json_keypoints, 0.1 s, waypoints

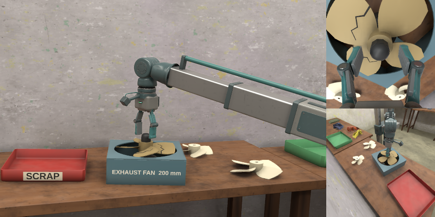R 551 -653 144, 0 0 -100, 38 -92 0, 60. Base. Camera 1110 935 524, -36 -92 -17, -93 36 4
{"arm": {"points": [551.3, -653.1, 264.0, 535.7, -615.7, 144.1, 566.4, -690.1, 143.9]}, "base": [0.0, 0.0, 0.000]}

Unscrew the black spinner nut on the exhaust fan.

{"arm": {"points": [551.5, -653.5, 262.5, 551.2, -613.0, 142.6, 551.6, -693.5, 142.4]}, "base": [-0.6, 0.0, 0.000]}
